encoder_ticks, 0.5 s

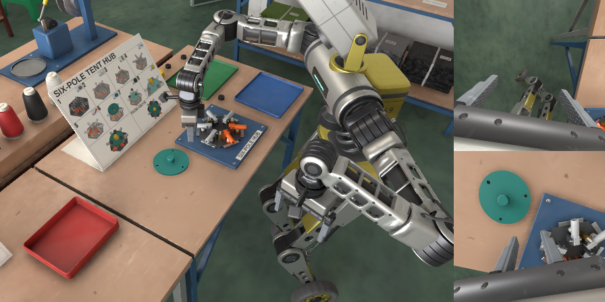R joints 91 28 -99 90 -88 83 72, 471 -103 99, -1 0 -100, -17 -99 1, 40. L joints 138 95 -112 129 -76 113 -106, 271 377 240, 0 0 -100, 60 -80 0, 110. Torso joints 391. Base. Camera 558 859 997, -15 -68 -71, -98 18 4
3085,2367,927,3075,1042,2987,2863,40,3619,3134,777,3513,1183,3332,843,110,391,0,0,2048

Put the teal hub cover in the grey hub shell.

3032,2204,930,2759,1035,2961,2715,40,3620,3134,777,3513,1183,3332,843,110,391,0,0,2048
